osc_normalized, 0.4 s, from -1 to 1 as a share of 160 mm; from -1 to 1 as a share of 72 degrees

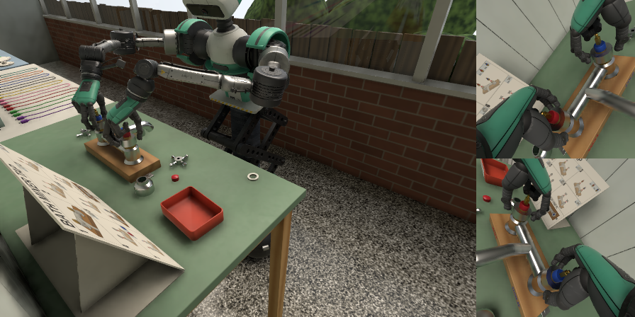R 616 -91 959, -1 -1 -100, 82 57 -1, 49, tips 15 15 124, 24 79 125, 6 79 126, -10 42 58, -22 41 53. L 617 89 959, -1 1 -100, -91 42 2, 50, tips 15 -14 125, 24 -78 125, 6 -79 126, -10 -40 60, -22 -40 55. Base. Camera 943 839 1380, -61 -56 -56, -66 75 -4

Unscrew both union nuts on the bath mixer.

[0.009, -0.008, -0.001, -0.008, -0.005, -0.623, -0.03, 0.000, 0.000, 0.000, -0.006, 0.003, 0.000, 0.000, 0.000, 0.000, 0.001, -0.006, 0.031, 0.001, -0.004, 0.024, -0.001, -0.003, -0.003, 0.001, 0.001, -0.622, -0.04, 0.000, 0.000, 0.000, 0.000, 0.000, 0.000, 0.000, 0.000, 0.000, 0.000, -0.001, 0.018, -0.003, -0.001, 0.009, 0.000, 0.000, 0.000]
